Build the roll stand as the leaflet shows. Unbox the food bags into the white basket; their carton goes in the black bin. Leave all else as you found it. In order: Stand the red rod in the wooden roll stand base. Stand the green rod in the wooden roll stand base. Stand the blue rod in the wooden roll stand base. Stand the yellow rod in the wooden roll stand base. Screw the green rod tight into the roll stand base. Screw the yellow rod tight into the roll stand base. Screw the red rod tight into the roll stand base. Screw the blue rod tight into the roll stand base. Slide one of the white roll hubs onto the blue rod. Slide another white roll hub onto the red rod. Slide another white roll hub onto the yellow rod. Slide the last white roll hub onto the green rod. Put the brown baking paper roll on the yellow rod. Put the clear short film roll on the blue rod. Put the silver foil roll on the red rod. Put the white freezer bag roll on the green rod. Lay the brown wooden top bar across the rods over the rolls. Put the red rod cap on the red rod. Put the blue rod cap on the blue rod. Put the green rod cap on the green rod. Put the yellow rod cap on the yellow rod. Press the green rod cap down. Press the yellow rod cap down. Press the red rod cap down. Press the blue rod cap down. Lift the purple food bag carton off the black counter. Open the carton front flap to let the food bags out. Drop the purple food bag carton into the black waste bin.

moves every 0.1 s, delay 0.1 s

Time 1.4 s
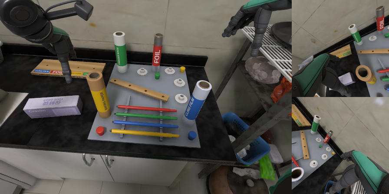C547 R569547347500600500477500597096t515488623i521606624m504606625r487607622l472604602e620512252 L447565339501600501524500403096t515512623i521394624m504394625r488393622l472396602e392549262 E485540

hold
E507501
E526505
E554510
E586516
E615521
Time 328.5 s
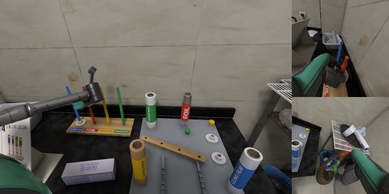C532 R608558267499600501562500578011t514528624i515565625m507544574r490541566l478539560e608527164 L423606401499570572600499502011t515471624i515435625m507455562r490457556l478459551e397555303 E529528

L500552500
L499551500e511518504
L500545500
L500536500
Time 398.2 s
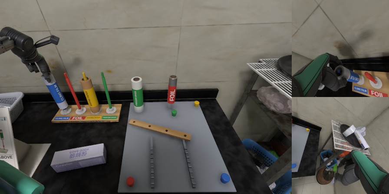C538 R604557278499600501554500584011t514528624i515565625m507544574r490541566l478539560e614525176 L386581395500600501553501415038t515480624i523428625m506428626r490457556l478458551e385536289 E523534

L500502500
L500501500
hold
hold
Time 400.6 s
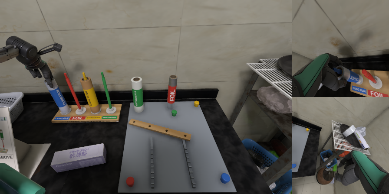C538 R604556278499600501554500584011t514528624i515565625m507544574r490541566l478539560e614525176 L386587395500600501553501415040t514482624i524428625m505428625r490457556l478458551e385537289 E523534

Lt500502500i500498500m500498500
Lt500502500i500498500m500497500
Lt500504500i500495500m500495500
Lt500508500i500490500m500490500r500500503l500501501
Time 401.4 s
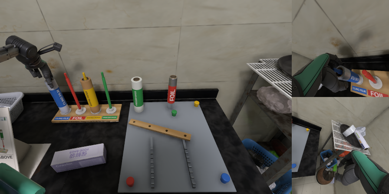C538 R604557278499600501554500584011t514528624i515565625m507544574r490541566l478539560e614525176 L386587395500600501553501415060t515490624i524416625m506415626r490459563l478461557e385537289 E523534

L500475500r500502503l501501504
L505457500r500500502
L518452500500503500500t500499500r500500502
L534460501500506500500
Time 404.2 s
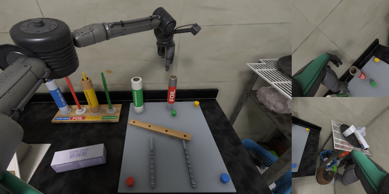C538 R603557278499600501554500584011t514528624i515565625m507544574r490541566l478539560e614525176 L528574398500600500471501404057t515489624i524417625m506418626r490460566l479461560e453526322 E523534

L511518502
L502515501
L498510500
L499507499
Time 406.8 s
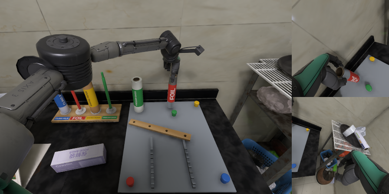C538 R603557278499600501554500584011t514528624i515565625m507544574r490541566l478539560e614525176 L531584398501600501469501405033t515477624i523430625m506430626r490460563l479461557e455530322 E523534

L479448498500498500500i500507499r500500497
L472449499t500489498r500500497l500500498e477477497
L469450498499498500500t500488498i499505499r500499497l500500498e476477495
L467451498499497500500e476480494
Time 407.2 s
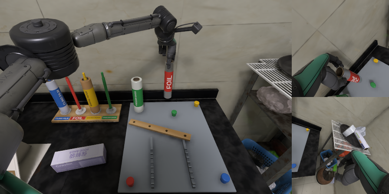C538 R603556278499600501554500584011t514528624i515565625m507544574r490541566l478539560e614525176 L522566398501600501471502404032t515478624i524432626m506431626r490460560l479461554e446521321 E523534

L467451498500497500500r500499498l500499498e479480494
L466453498500497501500
L464454497500497500500
L460458497499497500500r500499499l500499499
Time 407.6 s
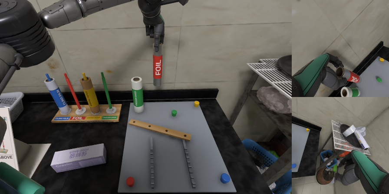C538 R603557278499600501554500584011t514528624i515565625m507544574r490541566l478539560e614525176 L507544398501600501476501403032t515478624i524432626m506431626r490459558l479460552e437514319 E523534

L455465497499497500500
L450472497500496500500
L446478497500496500500r499499499l500499499
L445481497500496500500e469498488
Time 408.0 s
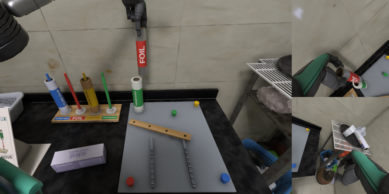C538 R603557278499600501554500584011t514528624i515565625m507544574r490541566l478539560e614525176 L489533397501600501481502402032t515478624i524432626m506431626r490458557l478459552e424512315 E523534

L445483496499496501500e471498486
L445484496499495501500e473500486
L444485496500495500500e474502487
L444486497500495500500e476502486
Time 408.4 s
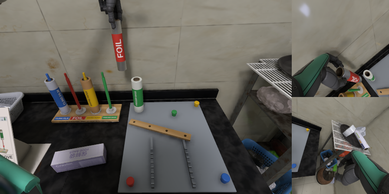C538 R604557278499600501554500584011t514528624i515565625m507544574r490541566l478539560e614525176 L463525396501600501488501401032t515478624i524432626m506431626r490458556l478458551e412512310 E523534

L443489497500495500500
L443491497499495500500
L442494496499496500500
L442496496500496501500
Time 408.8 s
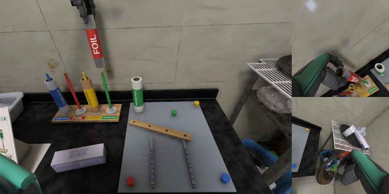C538 R603556278499600501554500584011t514528624i515565625m507544574r490541566l478539560e614525176 L440522395501600500494501400032t515478624i524432626m506431626r490458556l478458551e404515304 E523534

L442497496500495501500
L443497496500495500500
L445497496500495500500
L451500497500496500500
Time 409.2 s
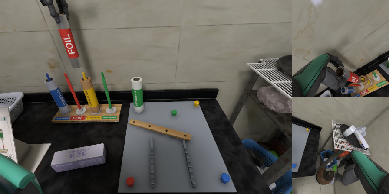C538 R604556278499600501554500584011t514528624i515565625m507544574r490541566l478539560e614525176 L416521394501600501501501400032t515478624i524432626m506431626r490458556l478458551e397518300 E523534

L468507498
L485514499500499501500
L496515500
L500511500
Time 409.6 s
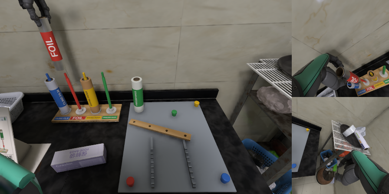C538 R604556278499600501554500584011t514528624i515565625m507544574r490541566l478539560e614525176 L407525394500600501504501400032t515478624i524432626m506431626r490458556l478458551e394521298 E523534

L501506500
hold
hold
L500499499
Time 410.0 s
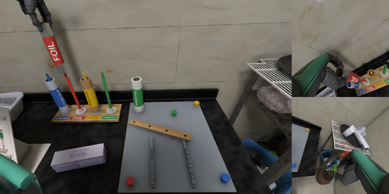C538 R604556278499600501554500584011t514528624i515565625m507544574r490541566l478539560e614525176 L407527394500600501504501400032t515478624i524432626m506431626r490458556l478458551e394522298 E523534

L500501500
L499508501e497500497
L498518503
L498531502
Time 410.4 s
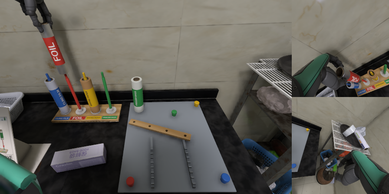C538 R604557278499600501554500584011t514528624i515565625m507544574r490541566l478539560e614525176 L407530394500600501504501400032t515478624i524432626m506431626r490458556l478458551e392523297 E523534

L499542501
L500548500
L500549500
L500550500
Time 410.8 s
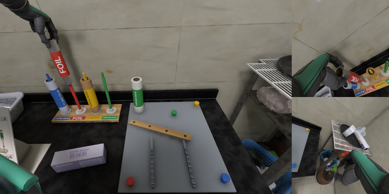C538 R604557278499600501554500584011t514528624i515565625m507544574r490541566l478539560e614525176 L407550395500600501504501400032t515478624i524432626m506431626r490458556l478458551e388530293 E523534

L500549499
L500546499
L500542500
L500534500
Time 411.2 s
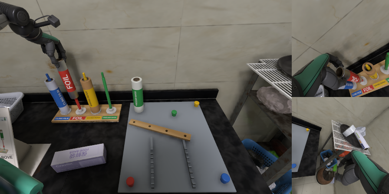C538 R604557278499600501554500584011t514528624i515565625m507544574r490541566l478539560e614525176 L407569395500600501504501400032t515478624i524432626m506431626r490458556l478458551e385535289 E523534

L500524500
L500516499
L500510499
L500505500
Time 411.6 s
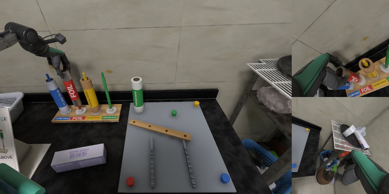C538 R604557278499600501554500584011t514528624i515565625m507544574r490541566l478539560e614525176 L407578395500600501503501400032t515478624i524432626m506431626r490458556l478458551e384536288 E523534

hold
hold
hold
L501502499
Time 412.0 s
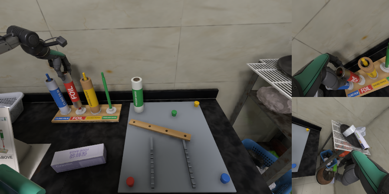C538 R604557278499600501554500584011t514528624i515565625m507544574r490541566l478539560e614525176 L407578395500600501503501400032t515478624i524432626m506431626r490458556l478458551e385536288 E523534

L501506499
L501507500
L501506501
L501504500
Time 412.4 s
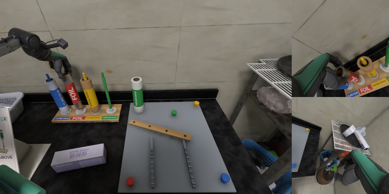C538 R604557278499600501554500584011t514528624i515565625m507544574r490541566l478539560e614525176 L407580395500600501503501400032t515478624i524432626m506431626r490458556l478458551e385536289 E523534

L501503499
hold
L500500500
hold
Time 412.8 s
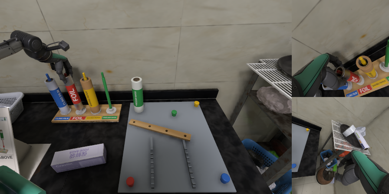C538 R604557278499600501554500584011t514528624i515565625m507544574r490541566l478539560e614525176 L407582395500600501503501400032t515478624i524432626m506431626r490458556l478458551e384536288 E523534

L500499500
hold
L500500500t502488498r500499500
L499501500
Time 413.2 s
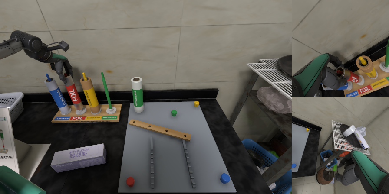C538 R604557278499600501554500584011t514528624i515565625m507544574r490541566l478539560e614525176 L407582395500600501503501400032t515478624i524432626m506431626r490457556l478458551e385536288 E523534

L499502500
L499502499
L500503499
L500503500
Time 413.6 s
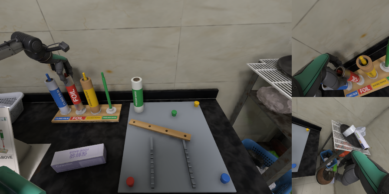C538 R604557278499600501554500584011t514528624i515565625m507544574r490541566l478539560e614525176 L407583395500600501503501400032t516478625i524432626m506431626r490457556l478458551e384537288 E523534

L500503500
L500503500t500488498m500506498
L500502499
hold
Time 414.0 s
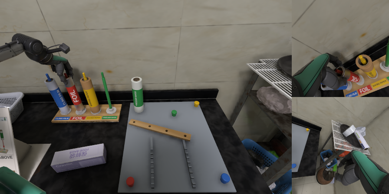C538 R604557278499600501554500584011t514528624i515565625m507544574r490541566l478539560e614525176 L407584395500600501503501400032t516478625i524432626m506431626r490457556l478458551e384537289 E523534

hold
hold
L500499500
L500496500
L500496499t499488497i500506498
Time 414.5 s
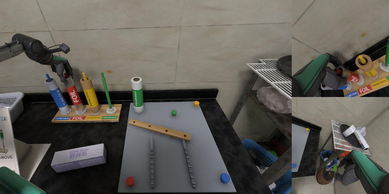C538 R604557278499600501554500584011t514528624i515565625m507544574r490541566l478539560e614525176 L407584395500600501503501400032t516478625i524432626m506431626r490457556l478458551e384537288 E523534

hold
L499498498
hold
L500500499
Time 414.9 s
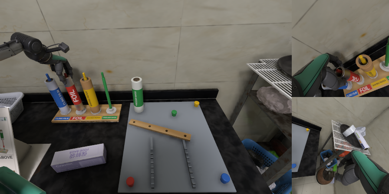C538 R604557278499600501554500584011t514528624i515565625m507544574r490541566l478539560e614525176 L407583395500600501503501400032t515478624i524432625m506431626r490457556l478458551e384537288 E523534

L500502500
L500504500
L500503500
L500502499
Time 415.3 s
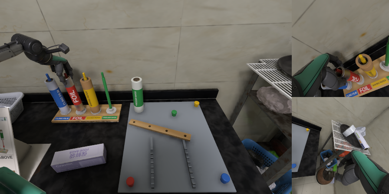C538 R604557278499600501554500584011t514528624i515565625m507544574r490541566l478539560e614525176 L407584395500600501503501400032t515478624i524432625m506431626r490457556l478458551e384537288 E523534

hold
hold
Lt502488498i499504499
L500501500
L500499500
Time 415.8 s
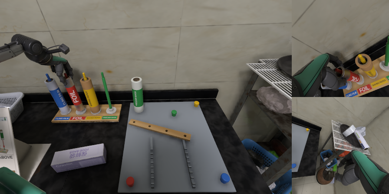C538 R604557278499600501554500584011t514528624i515565625m507544574r490541566l478539560e614525176 L407584395500600501503501400032t515479624i524432625m506431626r490457556l478458551e384537288 E523534

L500496500
L499496500
hold
L499498500
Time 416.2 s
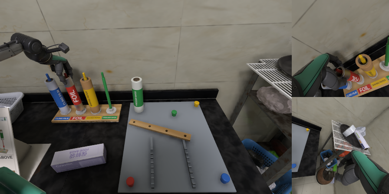C538 R604557278499600501554500584011t514528624i515565625m507544574r490541566l478539560e614525176 L407583395500600501503501400032t516479624i524432625m506431626r490457556l478458551e384537288 E523534

hold
L499499500
hold
L499501500
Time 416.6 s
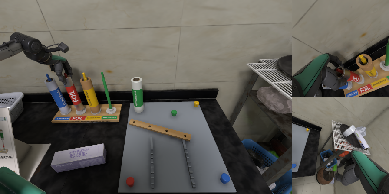C538 R604557278499600501554500584011t514528624i515565625m507544574r490541566l478539560e614525176 L406583395500600501503501400032t516479624i524432625m506431626r490457556l478458551e384537288 E523534

L500502500
L500503500
L500503500
hold
